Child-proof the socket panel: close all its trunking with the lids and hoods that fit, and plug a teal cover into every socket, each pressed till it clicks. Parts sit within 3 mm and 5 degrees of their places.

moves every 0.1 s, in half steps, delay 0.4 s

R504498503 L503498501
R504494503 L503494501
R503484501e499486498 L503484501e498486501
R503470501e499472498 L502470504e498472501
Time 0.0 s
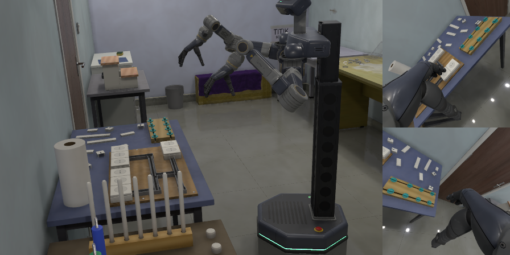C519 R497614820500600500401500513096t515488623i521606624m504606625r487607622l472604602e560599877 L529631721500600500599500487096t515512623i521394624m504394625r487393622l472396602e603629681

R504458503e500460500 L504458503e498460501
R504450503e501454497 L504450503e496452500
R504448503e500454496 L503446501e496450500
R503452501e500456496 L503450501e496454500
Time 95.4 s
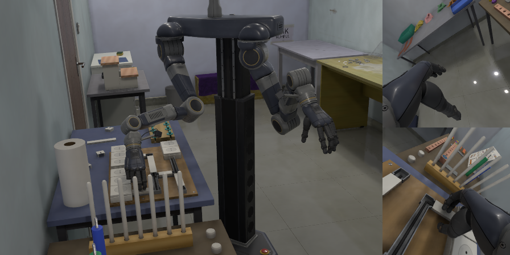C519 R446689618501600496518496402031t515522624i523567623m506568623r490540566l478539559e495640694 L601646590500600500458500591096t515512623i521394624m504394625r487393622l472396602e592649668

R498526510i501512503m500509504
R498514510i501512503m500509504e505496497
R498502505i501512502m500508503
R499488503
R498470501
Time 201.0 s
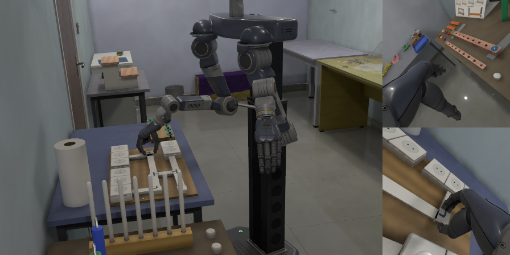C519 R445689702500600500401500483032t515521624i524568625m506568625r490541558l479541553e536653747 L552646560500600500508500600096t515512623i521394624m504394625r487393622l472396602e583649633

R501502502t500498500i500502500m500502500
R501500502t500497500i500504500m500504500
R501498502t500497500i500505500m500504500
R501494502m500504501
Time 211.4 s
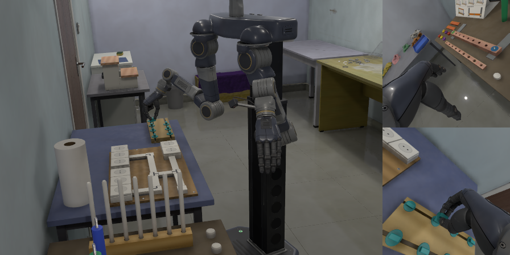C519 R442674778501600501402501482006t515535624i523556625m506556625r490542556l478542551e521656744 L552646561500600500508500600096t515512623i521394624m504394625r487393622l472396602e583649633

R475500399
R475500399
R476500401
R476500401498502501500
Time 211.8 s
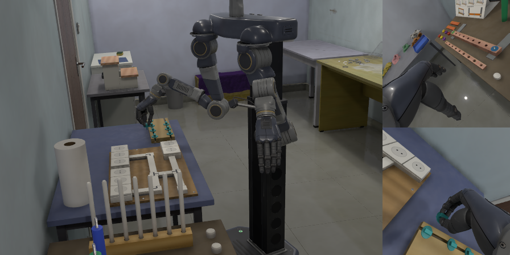C519 R436674753501600501402501482006t515535624i523556625m506556625r490542556l478542551e528655745 L552646561500600500508500600096t515512623i521394624m504394625r487393622l472396602e583649633

R476498401
R476498401
R476500401
R476500401
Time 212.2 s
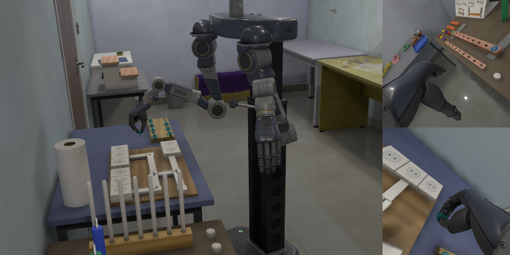C519 R430674731501600501402501482006t515535624i523556625m506556625r490542556l478542551e522656750 L552646560500600500508500600096t515512623i521394624m504394625r487393622l472396602e583649633

R476498401e412490497
R476498401
R477500403
R478504406
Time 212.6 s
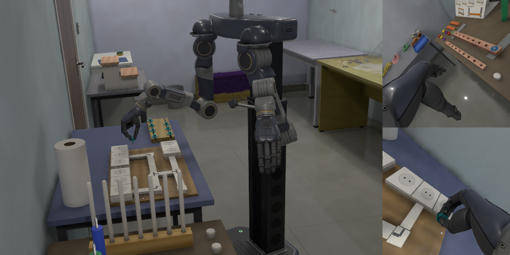C519 R424674708501600501402501483006t515535624i523556625m506556625r490542556l478542551e506656752 L552646560500600500508500600096t515512623i521394624m504394625r487393622l472396602e583649633

R482508418
R489518448
R496524478t502515494i499494498r500501500
R498516496
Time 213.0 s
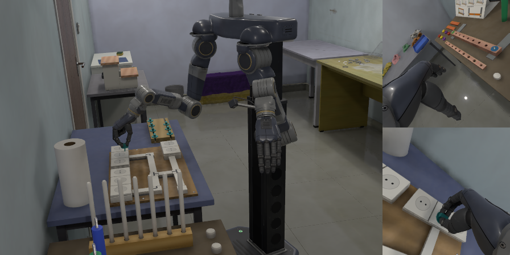C519 R418674686501600501401501483006t515535624i523556625m506556625r490542556l478542551e487651747 L552646561500600500508500600096t515512623i521394624m504394625r487393622l472396602e583649633

hold
hold
R502500504
hold
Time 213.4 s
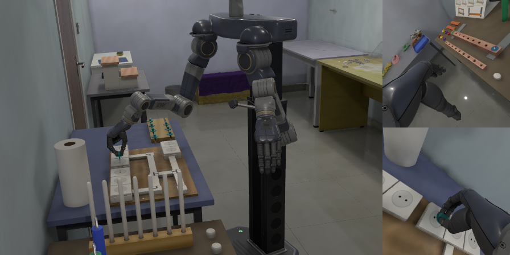C519 R416678676501600500401501483006t515535624i524557625m506556625r490543556l478542551e483650744 L552646560500600500508500600096t515512623i521394624m504394625r487393622l472396602e583649633

R502502504500492500500
R502506504501484502500
R502510504499488503500
R502510504498496501500
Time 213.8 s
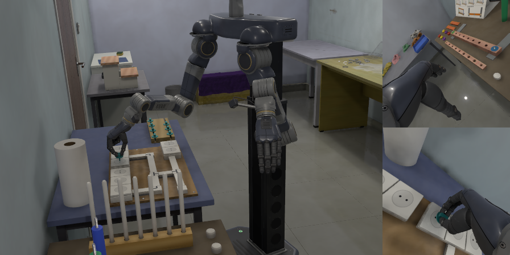C519 R416679676500600500401500483006t516535623i524557625m506556625r490543556l478542551e484650744 L552646560500600500508500600096t515512623i521394624m504394625r487393622l472396602e583649633

R501510502
R501510502
R503508501
hold
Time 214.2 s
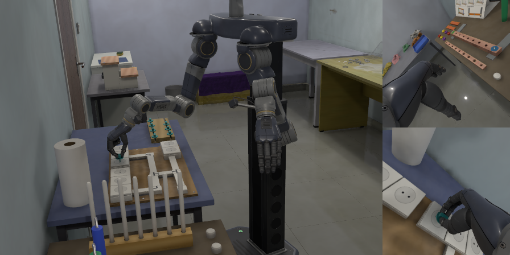C519 R416680676499600500403499475006t516535623i524557625m506556625r490543556l478542551e486651745 L552646561500600500508500600096t515512623i521394624m504394625r487393622l472396602e583649633

hold
R502512504
R502520504
R502526504t500515496m499492496
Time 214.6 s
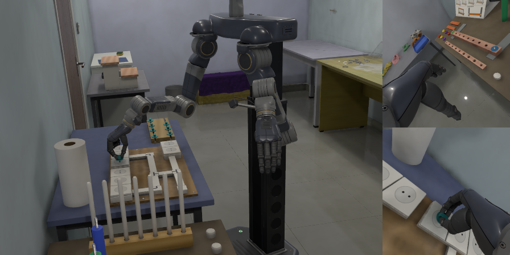C519 R416681676499600500403499475006t516535623i524557625m506556624r490543556l478542551e486651745 L552646560500600500508500600096t515512623i521394624m504394625r487393622l472396602e583649633

R504530503
R503538505
R503546505t501516495i499493498m500494498
R502548504
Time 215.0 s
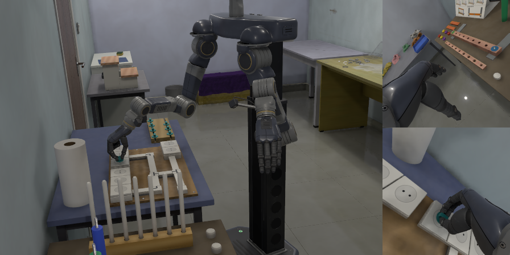C519 R416683676499600499403499475006t516535623i524557625m506555624r490543556l478542551e486651745 L552646560500600500508500600096t515512623i521394624m504394625r487393622l472396602e583649633

R502546504
hold
R502544504
R502530504
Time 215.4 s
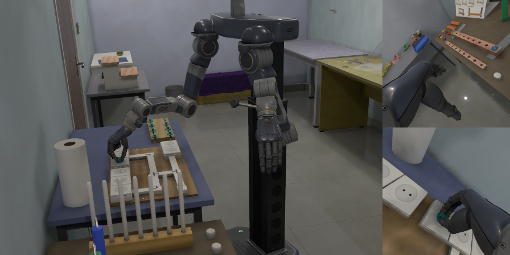C519 R416684676498600498403498475006t515535624i524557625m506556625r490543556l478542551e487651745 L553645561500600500508501600096t515512623i521394624m504394625r487393622l472396602e583649633

R502514504
R502502504
R504492503
R504490503
hold
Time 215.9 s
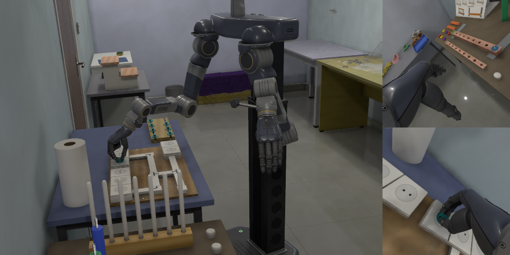C519 R416684676499600498403499475006t516535624i524557625m506556625r490543556l478542551e487651745 L553646561500600500508500600096t515512623i521394624m504394625r487393622l472396602e583649633

hold
hold
R501496502t501511496i498494497m500494497
R501498502t500504499i499498499m500498499
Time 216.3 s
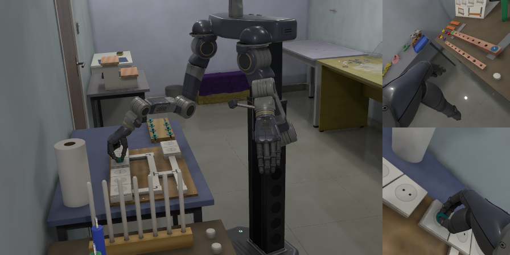C519 R416684676500600500403500475006t516535624i524557626m506556625r490543556l478542551e487651745 L552646560500600500508500600096t515512623i521394624m504394625r487393622l472396602e583649633

Rt500499500i500501500m500501500
Rt500498500i501502500m500502500
R501494502t500497500i500503500m500503500
R502492504t500496500i500504500m500504500
R503478505i500504500m500505500r500498504l501498502
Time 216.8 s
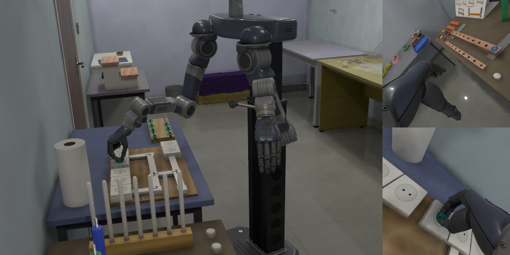C519 R416684676500600500403500475008t516535624i524558625m506557626r490543556l478542551e487651745 L552645560500600500508500600096t515512623i521394624m504394625r487393622l472396602e583649633

R504466514t500499500r500499503l500499503
R509474547t499500500i500501500r500498507l501498506
R515492584500502500500r500500504l500499504
R517500602r500500504
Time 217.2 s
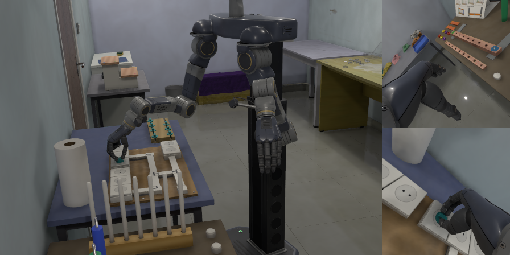C519 R416682676500600500403500475015t516531624i524562626m506561626r490543556l478542551e486651745 L552646560500600500508500600096t515512623i521394624m504394625r487393622l472396602e583649633

R519500606500502500500r500500502l500500502
R519500608502502499500r500500502
R519500606502502499500r500500502
R518500604500502500500l501500501
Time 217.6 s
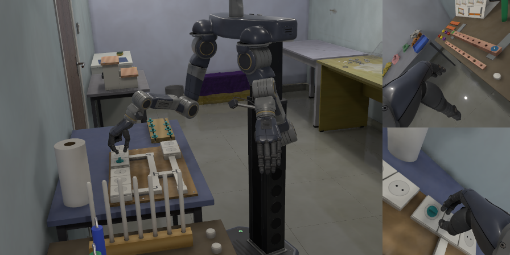C519 R418678688499600500403499476018t515530624i524564625m506563626r490541562l478539557e496654750 L552646560500600500508500600096t515512623i521394624m504394625r487393622l472396602e583649633

R519500606500504500500r500499501l501500501
R519500608r500499501
R519500606502502499500
R517500607502502499500
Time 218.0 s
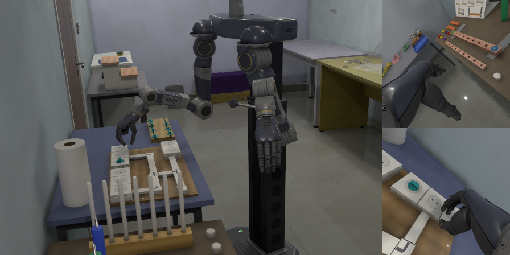C519 R422678712499600500403499478018t515530624i524564626m506563626r490541565l478539558e513656752 L552646561500600500508500600096t515512623i521394624m504394625r487393622l472396602e583649633

R517500607500502500500
R519500606500502500500
R520500605
R519500606502502499500
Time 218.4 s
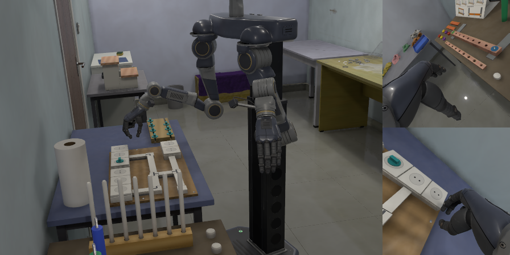C519 R426678732499600500402499480018t515530624i524564626m506563626r490540566l479539559e522656750 L552646561500600500508500600096t515512623i521394624m504394625r487393622l472396602e583649633

R517500607500504500500
R519500606
R519500606500502500500
R519500606502502499500
